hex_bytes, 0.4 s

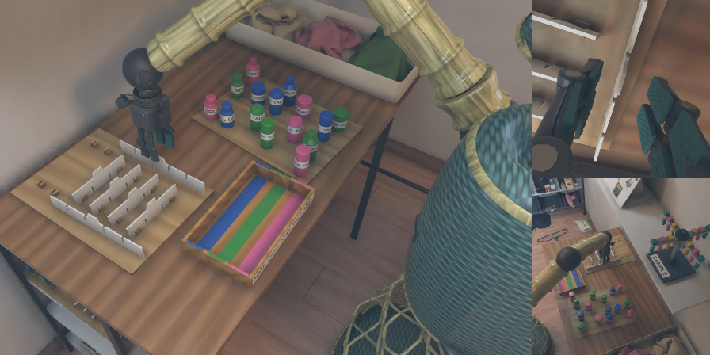R -248 826 853, 0 100 0, 53 0 85, 46. Camera 1726, 2 74 67, 100 -3 0

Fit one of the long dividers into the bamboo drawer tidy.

7F980185F800800800DD6
